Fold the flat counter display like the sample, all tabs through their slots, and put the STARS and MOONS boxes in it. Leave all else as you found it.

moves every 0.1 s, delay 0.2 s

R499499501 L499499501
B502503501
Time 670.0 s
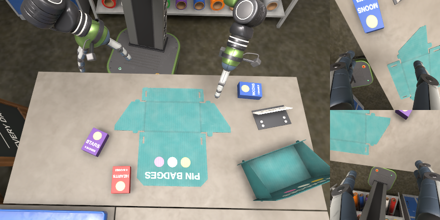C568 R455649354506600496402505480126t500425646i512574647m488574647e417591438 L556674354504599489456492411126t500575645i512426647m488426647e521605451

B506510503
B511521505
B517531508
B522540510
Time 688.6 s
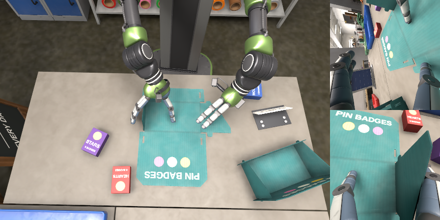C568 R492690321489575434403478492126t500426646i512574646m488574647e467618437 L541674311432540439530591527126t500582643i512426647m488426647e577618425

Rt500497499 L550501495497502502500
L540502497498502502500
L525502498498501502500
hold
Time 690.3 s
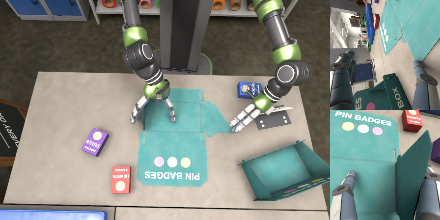C568 R492690321489575434403479492126t500425646i512574646m488574647e467618436 L561677309429536439528593522126t500575646i512426647m488426647e578618420

L506503501
Ri500499500 L504507500
L499507500
L495504500t500499500
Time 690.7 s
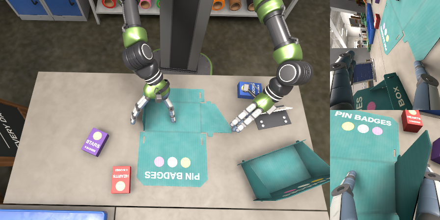C568 R492690321489575434403479493126t500425645i512574647m488574647e467618436 L562677309429536440527593523126t500576645i512426647m488426647e578618419

L494500500
L495494500t500502499
L495483500
L493472501t500501500
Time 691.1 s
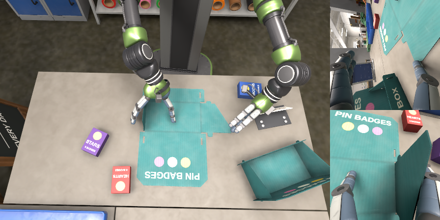C568 R492690321489575434403479493126t500425645i512573647m488574647e467618436 L561678309429536440527593523126t500574646i512426647m488426647e578618419

L489466502
L485464502
Ri500501500 L481466502
L476468502t500498501
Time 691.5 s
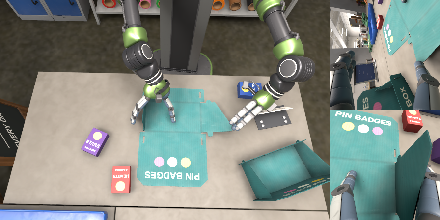C568 R492690321489575434403479492126t500425646i512573647m488574647e467618436 L558668309429536440528593523126t500577645i512426647m488426647e577618422

L472471502
L468474502t500497501
Ri500499500 L465478502
L462482501
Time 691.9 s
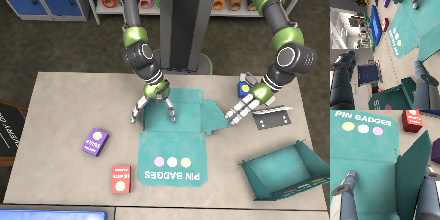C568 R492690321489575434403478492126t500425646i512575647m488574647e467618436 L552659309429537440529593523126t500576645i512426647m488426647e577618424

L461487501
L462490500t500502500
L473488500t500503499
Rt500498499 L486485502t500504499
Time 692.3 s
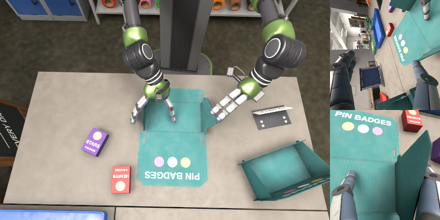C568 R492690321489574434403479493126t500425645i512574647m488574647e467618436 L539652310429537440528593524126t500571647i512426647m488426647e577618425

L492491509499498501500t500504498
L491501519499496500500
L485513532500493500500t500500499
L480521542500491500500t500499500
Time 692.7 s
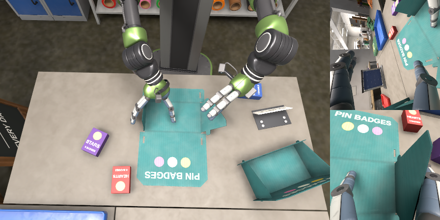C568 R492690321489575434403479492126t500424645i512574646m488574647e467618437 L534650312430536438527593524126t500576645i512426647m488426647e578617428

L477527551500490500500
Rt500499499 L476529556500489499500
L476531560500489500500
L477531560500490500500
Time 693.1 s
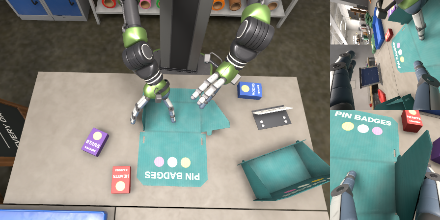C568 R492690321489574434403479493126t500424645i512574646m488574647e467618436 L527657327438537431525593527126t500575645i512426647m488426647e584615442

Rt500499500 L480531558500491501500
L483530553500491501500
L487528543500492501500
L491525532499493501500
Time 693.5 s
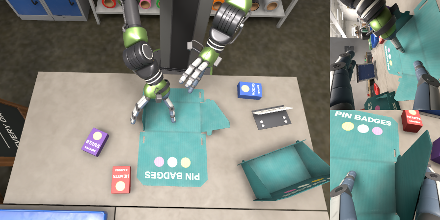C568 R492690321488574434403478493126t500425645i512574646m488574647e467618436 L521666343445537425522593529126t500575645i512426647m488426647e595612449

L495517519499495501500
hold
L499504503
hold
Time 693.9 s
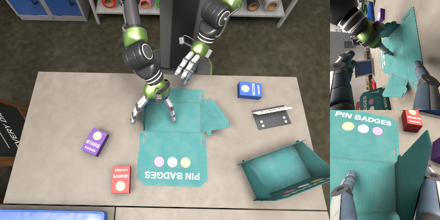C568 R492690321489574434403479493126t500425645i512574646m488574647e467618436 L518674354451535420519594530126t500575645i512426647m488426647e605610445

hold
L500500500
L500503500
Rt500499500 L500508500501500500500
L500511499
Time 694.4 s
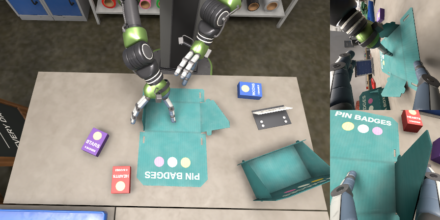C568 R492690321489574434403479493126t500425645i512574646m488574647e467618436 L518674354451535420519594530126t500575645i512426647m488426647e605610444

L500511499
L500508497
Ri500499501 L500505493
L500500491
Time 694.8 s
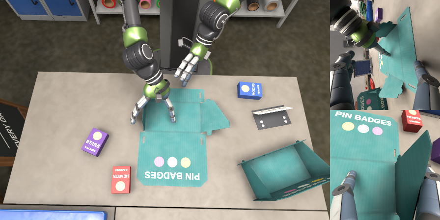C568 R492690321489574434403479493126t500425646i512574646m488574647e467618436 L518678354451536421519593531126t500574645i512426647m488426647e604611444

L500495492
L500493497t500502499
L500494503t500501500
L500499506
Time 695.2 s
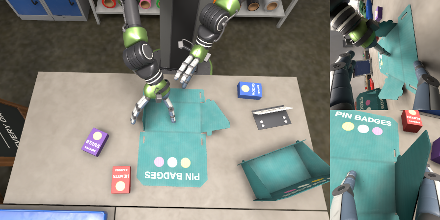C568 R492690321488574434403479493126t500425646i512574647m488574647e467618436 L518677352451536421519593531126t500576645i512426647m488426647e603611444

L500506506t500499501
Ri500500499 L500508501
L500506496
L500501493
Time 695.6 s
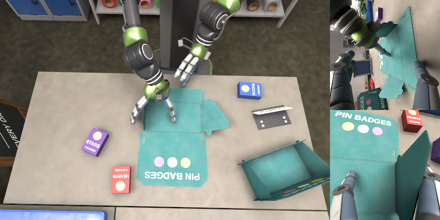C568 R492690321488574434403478493126t500425646i512573647m488574647e467618436 L518678353451536421519593531126t500575646i512426647m488426647e604611444

L500497494t500502499
L500492496
L500486495t500502499
L500481494
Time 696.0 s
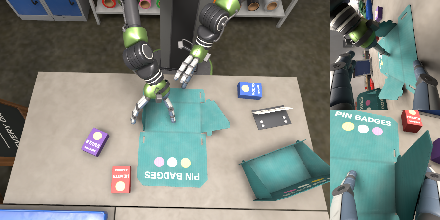C568 R492690321488574434403479493126t500424646i512574646m488574647e467618436 L518677352451536421519593531126t500576645i512426647m488426647e603611444

L500480491t500499500
L500480489
L500481486t500496502
Rt500501500i500501501 L499483483t500495502
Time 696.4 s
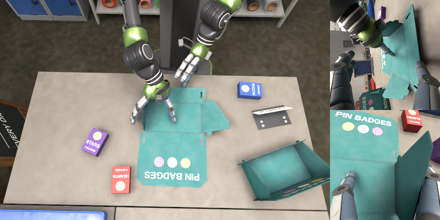C568 R492690320488574434403479493126t500424645i512574646m488574647e467618436 L518671349451536421519593531126t500579643i512426647m488426647e602611445

L499485481t500493503
L499484483
L499481489t500492504
Rt500501500i500498500 L501485496501497503500t500493503
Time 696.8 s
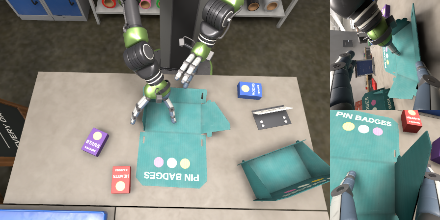C568 R492690320488574434403478494126t500424645i512576647m488574647e467618436 L518666345451537421519593532126t500578644i512426647m488426647e599612445

L506494502506493508500t500493503
L511504506510490512500t500501500
L514510506513488514500t500503499
Rt500502501 L515512506514488515500
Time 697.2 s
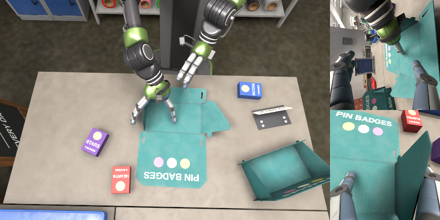C568 R492690320488574434403478494126t500424645i512573647m488574647e467618436 L519663344453538420511592537126t500571647i512426647m488426647e599612447

L515514506514487515500t500502499
L514514505514487515500
Rt500502501 L513514504514487515500
L513515504514487515500
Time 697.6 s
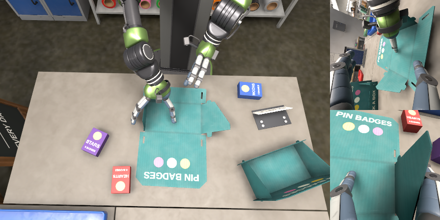C568 R492690320488574434403478494126t500424645i512574647m488574647e467618436 L525668346458543420489585552126t500575646i512426647m488426647e597611451

Rt500502502 L513516503514487515500
L514517503514486515500
L514517503514486515500
Rt500502501 L514517503514486515500
